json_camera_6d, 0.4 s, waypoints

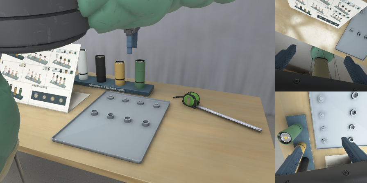R -23 -187 982, -2 90 43, -20 42 -89, 90. L -440 -343 780, -2 90 43, 99 8 -14, 110. Camera 511, 1 -90 -43
{"right": {"position": [-0.023, -0.187, 0.982], "rotation": [0.980, 0.102, -0.172, -0.199, 0.417, -0.887], "gripper": 0.090}, "left": {"position": [-0.440, -0.343, 0.780], "rotation": [0.163, -0.417, 0.894, 0.987, 0.084, -0.140], "gripper": 0.110}}

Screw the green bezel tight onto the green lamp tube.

{"right": {"position": [-0.024, -0.182, 0.983], "rotation": [0.980, 0.103, -0.168, -0.196, 0.416, -0.888], "gripper": 0.090}, "left": {"position": [-0.441, -0.343, 0.781], "rotation": [0.163, -0.418, 0.894, 0.987, 0.084, -0.141], "gripper": 0.110}}
